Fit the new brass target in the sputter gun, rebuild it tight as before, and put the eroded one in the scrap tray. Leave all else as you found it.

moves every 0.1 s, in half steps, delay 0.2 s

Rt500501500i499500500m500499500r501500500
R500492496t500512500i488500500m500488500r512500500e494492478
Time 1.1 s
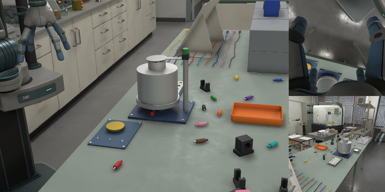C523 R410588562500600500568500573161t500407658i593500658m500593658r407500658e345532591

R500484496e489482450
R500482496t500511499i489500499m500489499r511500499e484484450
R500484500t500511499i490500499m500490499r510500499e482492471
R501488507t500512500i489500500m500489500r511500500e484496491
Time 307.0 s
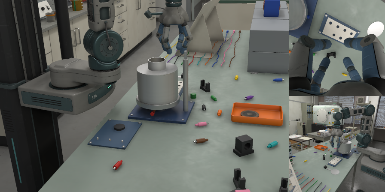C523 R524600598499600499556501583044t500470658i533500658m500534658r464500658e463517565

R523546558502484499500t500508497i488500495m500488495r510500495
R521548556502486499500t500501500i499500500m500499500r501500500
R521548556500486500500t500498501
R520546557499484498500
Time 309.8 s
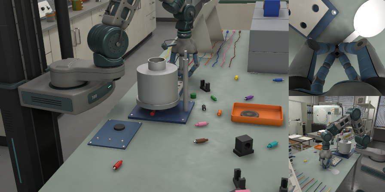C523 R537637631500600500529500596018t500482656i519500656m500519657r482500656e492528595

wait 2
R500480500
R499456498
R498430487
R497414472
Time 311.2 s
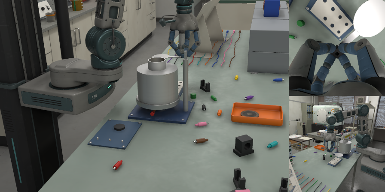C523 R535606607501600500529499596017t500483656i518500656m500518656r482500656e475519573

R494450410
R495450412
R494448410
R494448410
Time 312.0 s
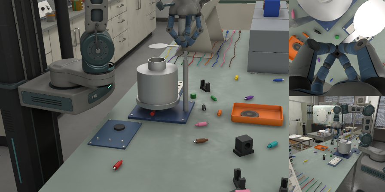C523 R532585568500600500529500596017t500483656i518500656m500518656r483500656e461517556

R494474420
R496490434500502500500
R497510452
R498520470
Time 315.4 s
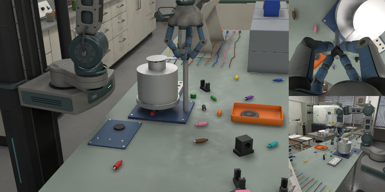C523 R530589542500600500530500595028t500477656i523500656m500524656r477500656e458518550

R517458557
R523480575t500499500
R522506578500498500500m500501500r499500500
R519528570
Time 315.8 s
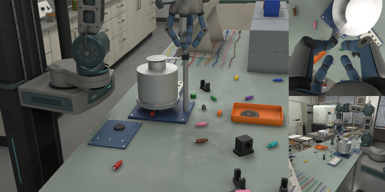C523 R532579548500600500530500595034t500473657i526500657m500526657r474500657e459518552

R518542561
R516560555
R514574549500498500500
R512574541
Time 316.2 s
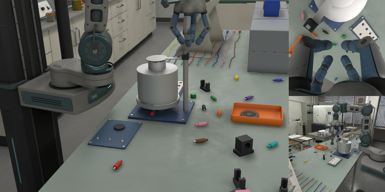C523 R536584563500600500529500596035t500473657i527500657m500527657r473500657e464518557

R509570533
R506580525
R505594521
R504604512
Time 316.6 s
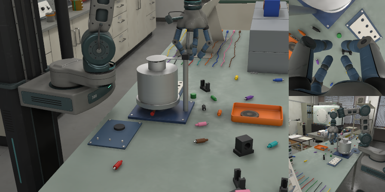C523 R539600572500600499528501596036t500473657i527500657m500527657r473500657e470519560

R502604506
R500582500
R499556498
R499528498
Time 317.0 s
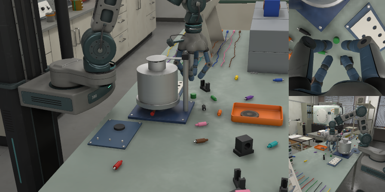C523 R540621575500600500528500596036t500473657i527500657m500527657r473500657e478521562

hold
R500500500
hold
R502502499
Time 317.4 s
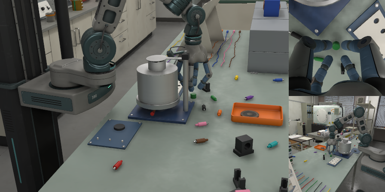C523 R540629575500600500528500596036t500473657i527500657m500527657r473500657e482522563

R502518499
R503532498
R503538498
R503536500
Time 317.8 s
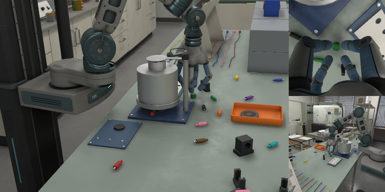C523 R540632575500600500528500596036t500473657i527500657m500527657r473500657e483523563

R500522500
Rt500505500i495500500m500494500r505500500
Rt500511500i489500500m500488500r511500500
Rt500511500i489500500m500488500r511500500
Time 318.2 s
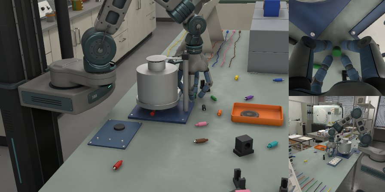C523 R540638575499600499528501596035t500473657i527500657m500527657r473500657e487525564

Rt500503499i495500498m500495498r505500498
Rt500510495i485500492m500484491r515500492
Rt500519489i472500482m500471481r528500482
R500500500t500523485i466500476m500465475r534500476
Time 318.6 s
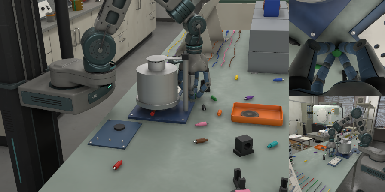C523 R540638575499600499528501596019t500481657i519500657m500519658r481500657e487525564

Rt500522486i467500477m500466476r533500477
hold
hold
R500480500
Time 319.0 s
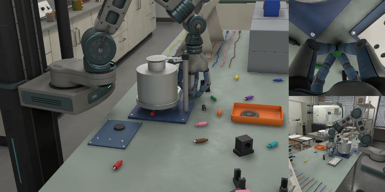C523 R540638575500600499528501596015t500483656i517500656m500517656r482500656e488525564

R500454500
R500424500
R499406498
R498396497
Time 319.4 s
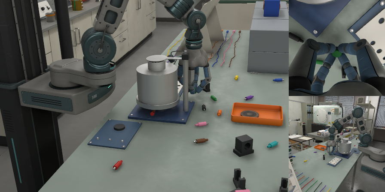C523 R540631575500600500528500596015t500483656i517500656m500517656r482500656e485523564

R498394494
R497398485e464492482
R493406478
R490420470
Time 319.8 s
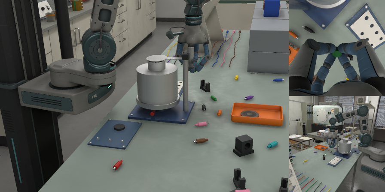C523 R540609574501600500528500596015t500483656i517500656m500517656r483500656e474519561

R491432467
R489432461
R485430452
R483438446
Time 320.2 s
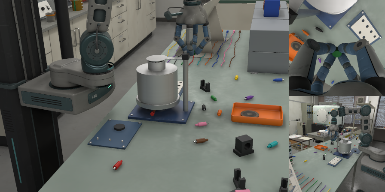C523 R538592568501600500528500596015t500483656i517500656m500517656r483500656e467518558

R482454441
R478470427
R475484415
R476498426
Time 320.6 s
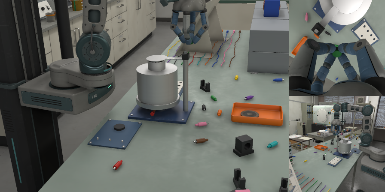C523 R534580556501600500528500596015t500483656i517500656m500517656r483500656e462518554

R483508450
R493508478
hold
hold
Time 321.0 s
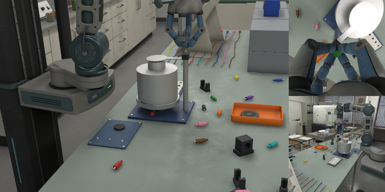C523 R530580542500600500528500596015t500483656i517500656m500517656r483500656e458518550

hold
hold
R500508500
R500516500
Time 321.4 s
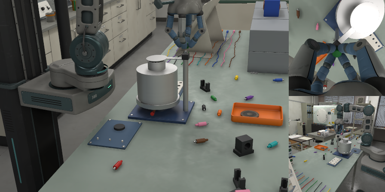C523 R530580542500600500528500596015t500483656i517500656m500517656r483500656e458518550

R499518498
R499518498
R500520500t500520488m500466475
R500524500
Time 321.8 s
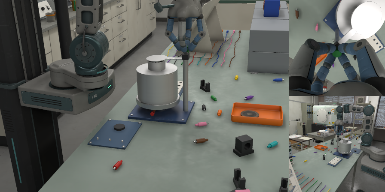C523 R530583542500600500528500596015t500483656i517500656m500517656r483500656e458518550

R499522498
R499530498t500521487m500467477
R499530498
R500528497
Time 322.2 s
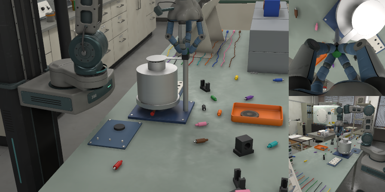C523 R530585542501600500528500596015t500483655i516500656m500517656r483500656e458517550

R500516497
R499506498
R499498498
R499492498
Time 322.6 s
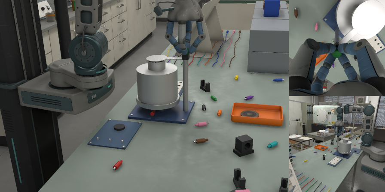C523 R530585542501600500528500596015t500483655i516500655m500517656r482500656e458518550

R499490498
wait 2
Rt500511494i482500490m500482490r518500490
Rt500500499i501500500m500500499r501500500
Rt500498500i502500500m500502500r498500500
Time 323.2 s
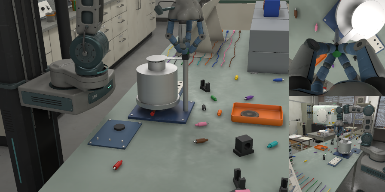C523 R530584542500600500528500596016t500483655i517500656m500517656r482500656e458518550

Rt500496500i504500500m500504500r496500500
Rt500496500i504500499m500503499r496500499
hold
Ri503500500m500503500
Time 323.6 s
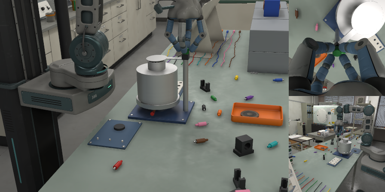C523 R530583542500600500528500596023t500479655i520500656m500521657r479500657e458518550

Rt500497501i503500501m500503501r497500501
Ri503500501m500503501
Rt500497502i503500501m500503501r497500501
Rt500498501
Ri502500501
Rt500499500
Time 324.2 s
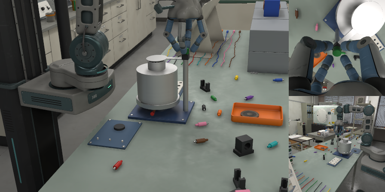C523 R530583542500600500528500596033t500474657i525500657m500526657r474500657e458518550

R500492500t500487500i513500500m500512500r488500500
R500474500t500477500i523500500m500523500r477500500
R494452502
R485432506t500489500r487500500
R462436516
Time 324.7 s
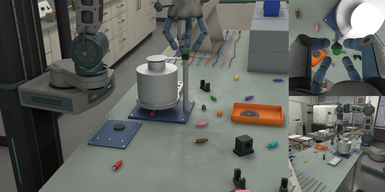C523 R530581542500600500528500596056t500462657i537500657m500537658r463500657e458518550

R433462527
R414482531
R412490532
R426494527
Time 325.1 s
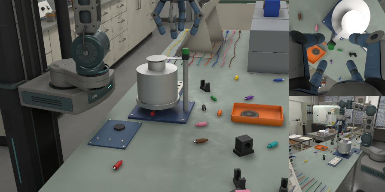C523 R522569545501600500528500596080t500451657i549500657m500549657r451500657e450517551

R447496522
R468498514
R486500505
hold
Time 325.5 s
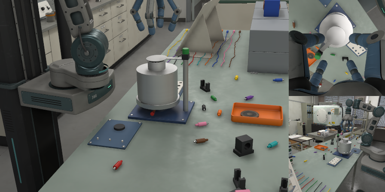C523 R506567551501600499528500596080t500451657i549500657m500549657r451500657e435519551

hold
hold
hold
hold
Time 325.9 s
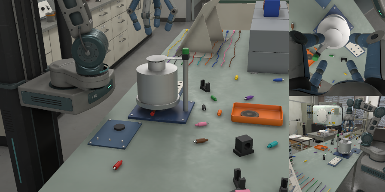C523 R504567551500600500528500596080t500451657i549500657m500549657r451500657e434520551

hold
hold
hold
hold
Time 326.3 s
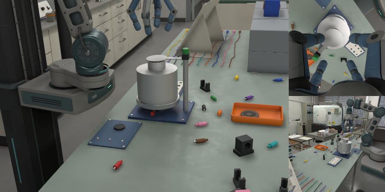C523 R504567551500600500528500596080t500451657i549500657m500549657r451500657e434520551

hold
hold
hold
hold
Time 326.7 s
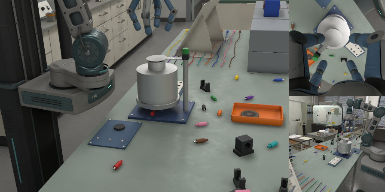C523 R504567551500600500528500596080t500451657i549500657m500549657r451500657e434520551

done
